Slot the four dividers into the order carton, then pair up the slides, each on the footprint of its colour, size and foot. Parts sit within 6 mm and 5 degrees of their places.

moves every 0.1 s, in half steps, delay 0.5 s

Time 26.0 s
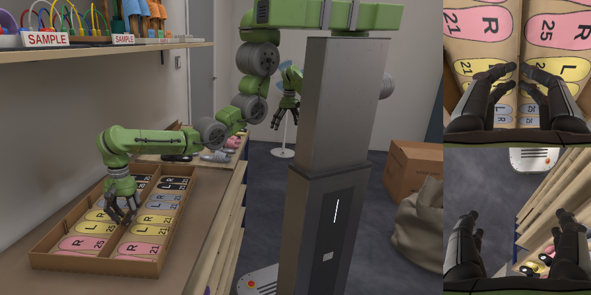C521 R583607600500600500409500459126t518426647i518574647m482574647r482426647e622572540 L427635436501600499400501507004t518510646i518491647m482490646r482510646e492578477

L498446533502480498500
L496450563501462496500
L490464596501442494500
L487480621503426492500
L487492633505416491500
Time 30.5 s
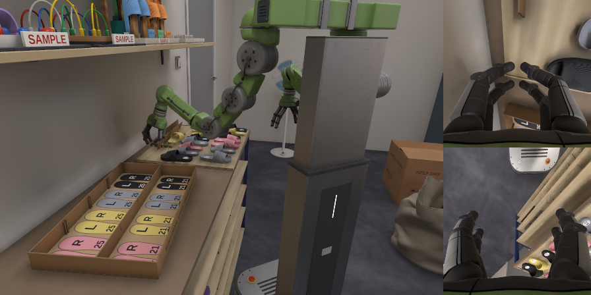C521 R585607612500600500409500459126t518426647i518574647m482574647r482426647e624572552 L415625586467594506593533482008t518512646i518488647m482488646r482512646e495589541

B559461501
B560459500
B561458500
B560459500
B558461500
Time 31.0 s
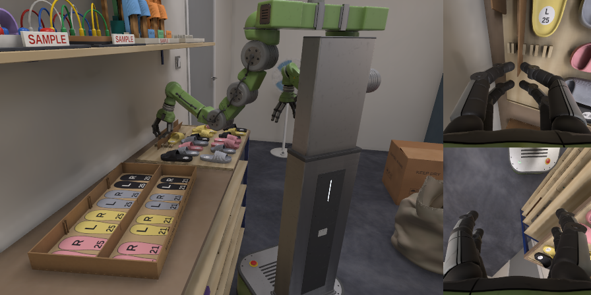C521 R590607643500600500409500459126t518426647i518574647m482574647r482426647e629572583 L420625617467594506593533482008t518512646i518488647m482488646r482512646e501589571

B556462500
B553464500
B548467500
B543470500
B538474500
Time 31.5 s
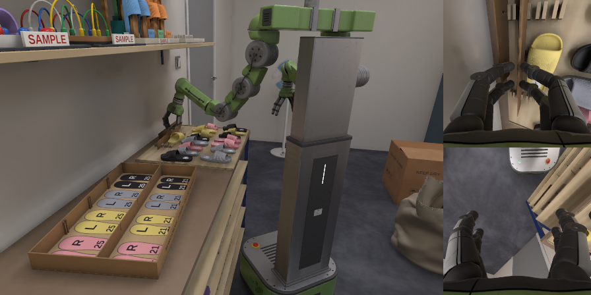C521 R597607681500600500409500459126t518426647i518574647m482574647r482426647e636572620 L427625655467594506593533482008t518512646i518488647m482488646r482512646e507589608

B533478500
B525483500
B518488500
B511493500
hold
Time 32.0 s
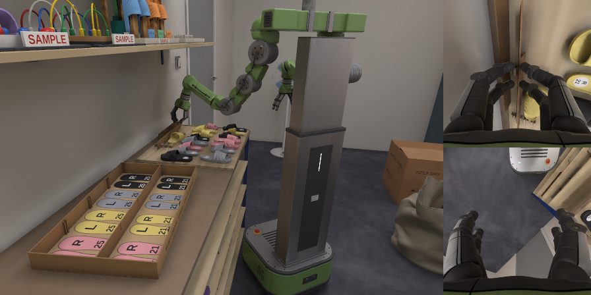C521 R602607708500600500409500459126t518426647i518574647m482574647r482426647e641572645 L432625682467594506593533482008t518512646i518488647m482488646r482512646e512589633

hold
hold
hold
hold
hold
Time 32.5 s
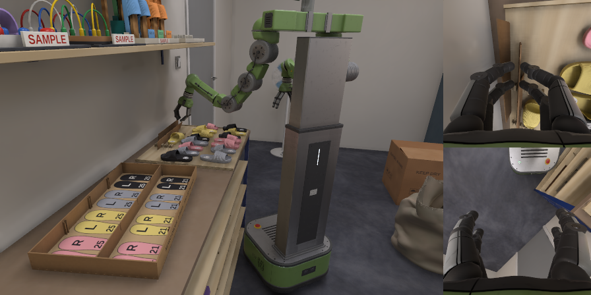C521 R604607721500600500409500459126t518426647i518574647m482574647r482426647e643572660 L434625694467594506593533482008t518512646i518488647m482488646r482512646e514589648

hold
hold
hold
hold
hold
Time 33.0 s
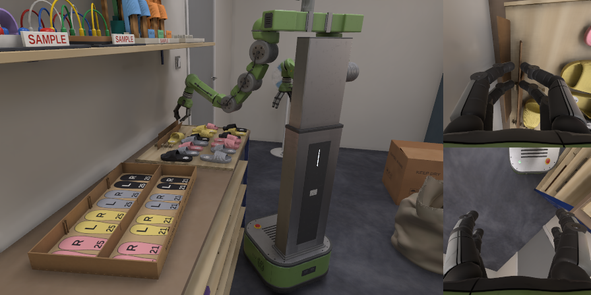C521 R604607720500600500409500459126t518426647i518574647m482574647r482426647e643572660 L433625694467594506593533482008t518512646i518488647m482488646r482512646e514589647

hold
hold
hold
L504498499
L506500499
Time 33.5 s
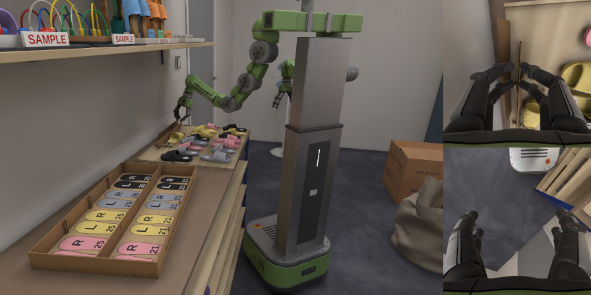C521 R604607720500600500409500459126t518426647i518574647m482574647r482426647e643572660 L434625694467594506593533482008t518512646i518488647m482488646r482512646e514589648

L506504499
L504508501
L502514502
L500518502
L496522501
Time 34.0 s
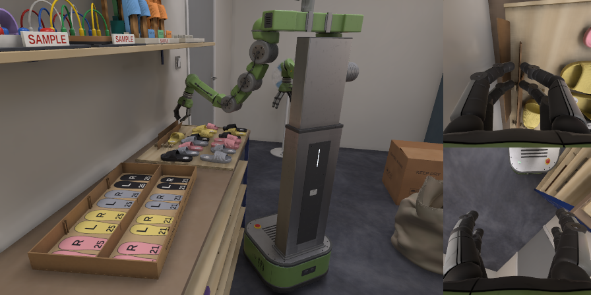C521 R604607720500600500409500459126t518426647i518574647m482574647r482426647e643572660 L434625694467594506593533482008t518512646i518488647m482488646r482512646e514589648

L494522501
L494520501
L496516499
L498510498
L500508500
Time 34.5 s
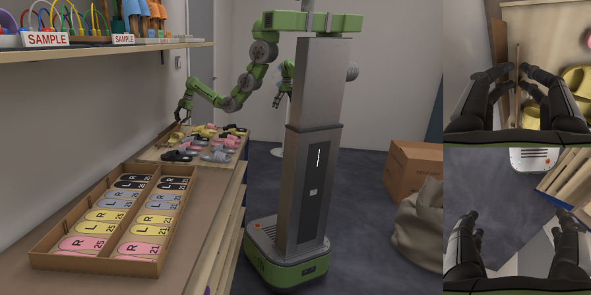C521 R604607720500600500409500459126t518426647i518574647m482574647r482426647e643572660 L434630695467594506593533482008t518512646i518488647m482488646r482512646e515590647

L500502500
hold
hold
hold
Lt500498500i500503500m500502500r500498500
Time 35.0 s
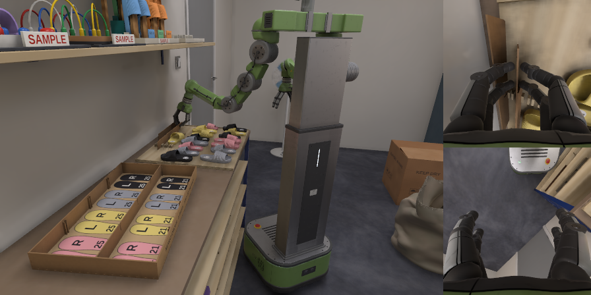C521 R604607720500600500409500459126t518426647i518574647m482574647r482426647e643572660 L432634695467594506593533482008t518512646i518488647m482488646r482512646e514590647

Lt500495500i500505500m500504500r500496500
Li500505500
Lt500495500i500505500m500504500r500496500
Lt500501500i500501500m500504500r500496500
L500498500499500496500t500499500i500503499m500501500r500499500
L496496501498500488500t500495497i500508496m500506497r500494497
L490496501495500478500t500491496i500512494m500510495r500489495
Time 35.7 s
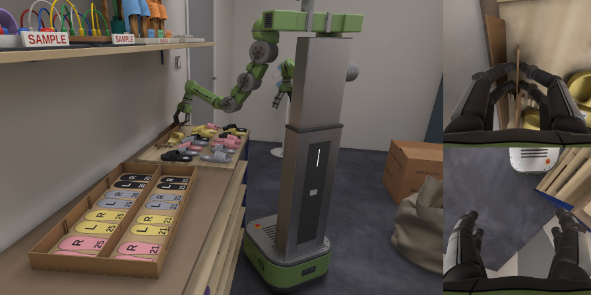C521 R604607720500600500409500459126t518426647i518574647m482574647r482426647e643572660 L432634695467594506593533482003t518509646i518491647m482490646r482510646e514590647

L488494502494502472500t500490495i500514493m500512494r500487494
L486484502494500469500t500491496i500513494
L488472502494500469500
L492452501495500474500
L498440498498500482500
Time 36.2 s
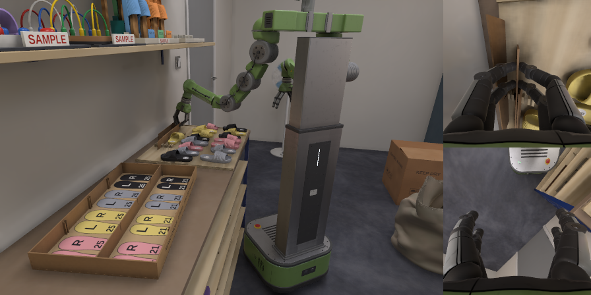C521 R604607720500600500409500459126t518426647i518574647m482574647r482426647e643572660 L431634695475597504595525482000t518508646i518493646m482493646r482508646e510586650

L506432497
L516432496500502498500
L533444490500508500500
L550458482500518500500
L567478469498532498500
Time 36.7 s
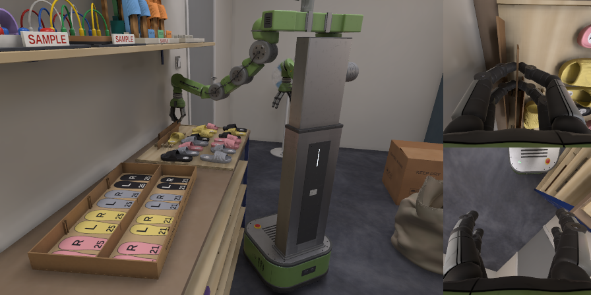C521 R603607720500600500409500459126t518426647i518574647m482574647r482426647e643572660 L429628696498600500598502481000t518507646i518493646m482493646r482507646e497574655

L574492460498544498500
L581500455498550498500
L586500451498558500500
L592500446498566500500
L591500442498574498500
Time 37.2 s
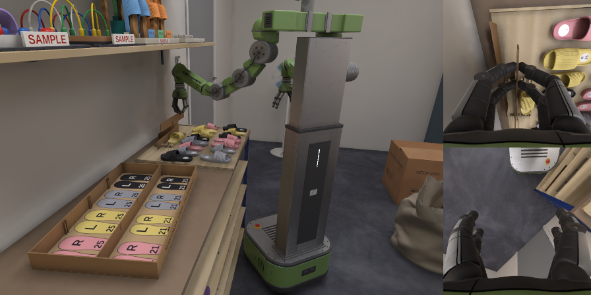C521 R604607720500600500409500459126t518426647i518574647m482574647r482426647e643572660 L438613692499600500595501469000t518507646i518493646m482493646r482507646e500575653

L589500438498582498500
L573500438498586498500
L553500441498590498500
L533502445498590498500
L521502447498590498500
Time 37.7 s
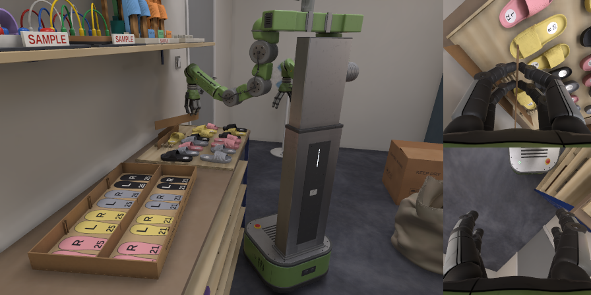C521 R604607720500600500409500459126t518426647i518574647m482574647r482426647e643572660 L459613679499600500565501424000t518507646i518493646m482493646r482507646e521579640

L508500451498590498500
L492500455498590500500
L475500459498590500500
L459500461498588500500
L437498466500588500500
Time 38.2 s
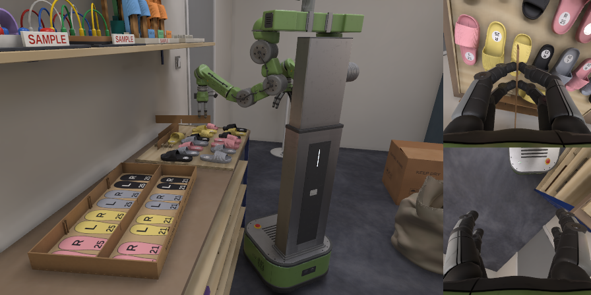C521 R604607720500600500409500459126t518426647i518574647m482574647r482426647e643572660 L472613664499600501491500400000t518507646i518493646m482493646r482507646e536577629

L416498470500588500500
L400498474500590502500
L390498476500590502500
L392498475500588502500
L406496474501588504500
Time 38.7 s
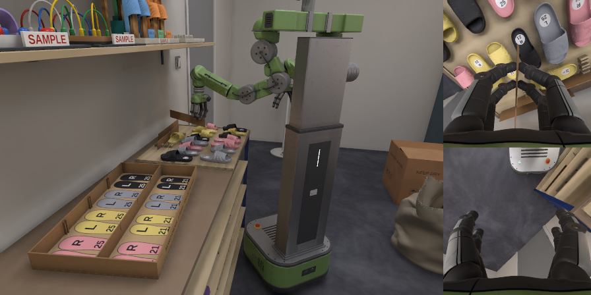C521 R604607720500600500409500459126t518426647i518574647m482574647r482426647e643572660 L463614654500600500422500437000t518507646i518493646m482493646r482507646e533571628

L429496469501590504500
Re500502500 L453496464501590504500e465468490
L475496459501590504500
L488496455501588504500
L498498454498588502500
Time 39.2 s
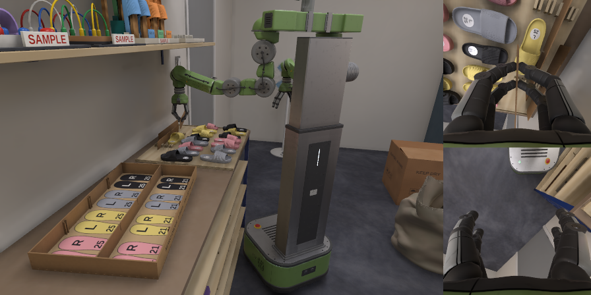C521 R603607720500600500409500459126t518426647i518574647m482574647r482426647e643572660 L437614648501600500401501513000t518507646i518493646m482493646r482507646e510562630

L500498456498588502500
L503498457500584500500e502504484
L501498458500578500500e500508484
L502498466500564500500e500500488
L503496475500548500500e501496492
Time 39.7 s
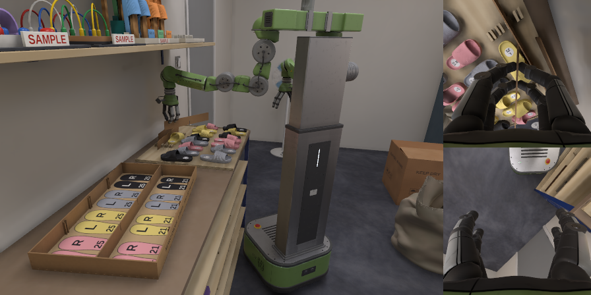C521 R604607720500600500409500459126t518426647i518574647m482574647r482426647e643572660 L429613637500600500441500581000t518507646i518493646m482493646r482507646e505556627

L504498483500532500500e501504494
L503498490498516500500e500506498
L503498496498506500500e500506500
L502496500500502500500
L502498500
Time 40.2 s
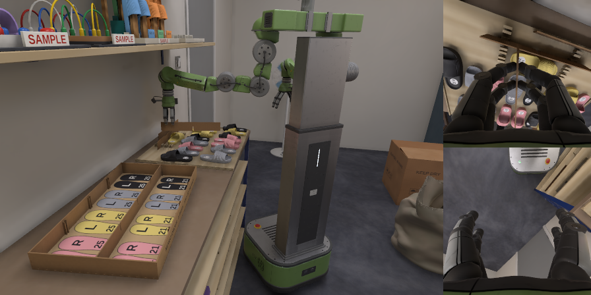C521 R604607720500600500409500459126t518426647i518574647m482574647r482426647e643572660 L429613628500600500500500600000t518507646i518493646m482493646r482507646e506556623

hold
hold
B499501500
B495504500
B489508500
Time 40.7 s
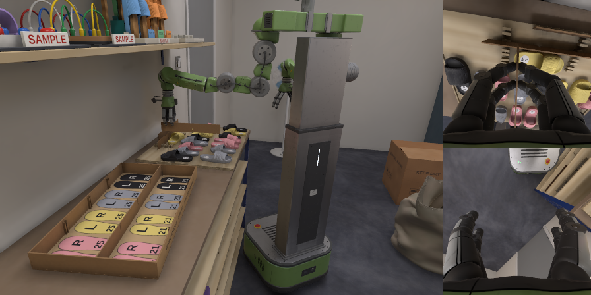C521 R604607720500600500409500459126t518426647i518574647m482574647r482426647e643572660 L429613626500600500508500600000t518507646i518493646m482493646r482507646e506557623

Li500512495m500512494r500487493 B483512500
B477516500
B472520499
B467523499
B462527499
B457530500
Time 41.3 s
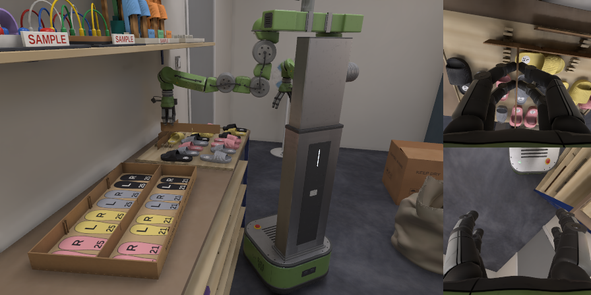C521 R603607717500600499409500459126t518426647i518574647m482574647r482426647e642572655 L428613624500600499508501600000t518507646i518493646m482493646r482507646e505557618

B453533500
B450535500
B447538499
B444540499
B442541499
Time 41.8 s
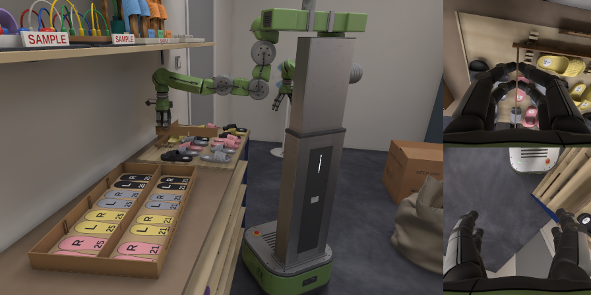C521 R600607699500600500409500459126t518426647i518574647m482574647r482426647e639572639 L425613606500600500508500600000t518507646i518493646m482493646r482507646e502557602

B440542499
B439543499
B439544499
B439544499
B438544499
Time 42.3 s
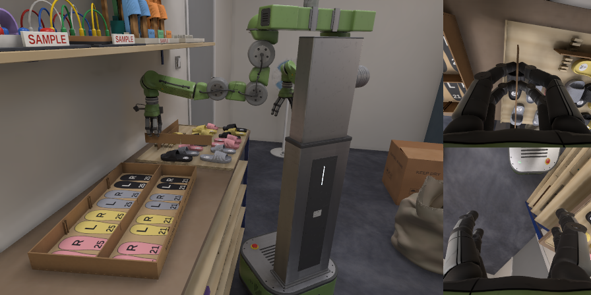C521 R593607663500600500409500459126t518426647i518574647m482574647r482426647e631572599 L418613571500600500508500600000t518507646i518493646m482493646r482507646e494557563

B440542500
B442541500
B445539499
B447537499
B451535499
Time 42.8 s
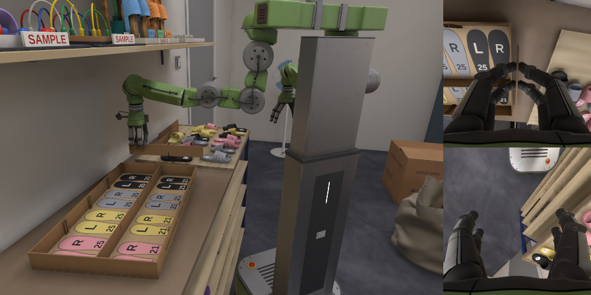C521 R586607625500600500409500460126t518426647i518574647m482574647r482426647e623572560 L410613533500600500509500600000t518507646i518493646m482493646r482507646e486557525

B454532500
B459529499
B463526500
B468523499
Lr500488495 B473519500
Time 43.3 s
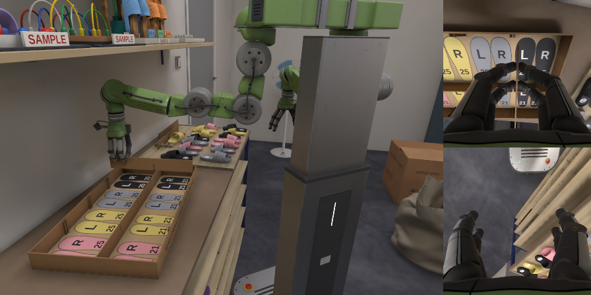C521 R579607589500600500408500460126t518426647i518574647m482574647r482426647e617572526 L403613497500600500509500600000t518507646i518493646m482493646r482507646e479557490

B479515500
B485511500
B490507499
hold
hold
